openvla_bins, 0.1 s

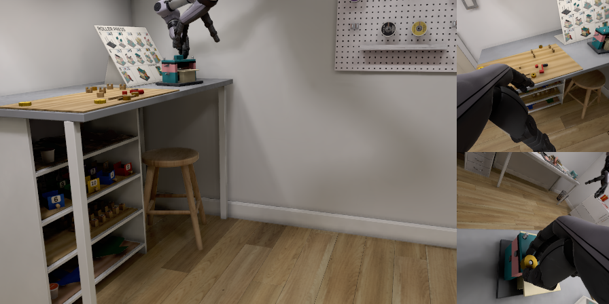R -216 -464 2135, 2 97 25, 46 21 -86, 19, tips 14 29 124, 22 63 125, 5 63 125, -11 40 64, -27 38 58. L -93 -360 1422, 17 78 60, 95 4 -32, 96, tips 15 12 123, 26 -105 124, 5 -106 125, -16 -106 122, -40 -102 103. Base. Camera 998, -1 -97 -24

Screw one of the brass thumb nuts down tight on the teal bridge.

128 129 128 130 167 138 9 129 129 127 127 127 128 128 128 128 128 128 127 128 128 128 128 128 128 128 128 128 255 128 128 128 128 128 128 128 128 128 128 128 128 128 128 128 128 128 128
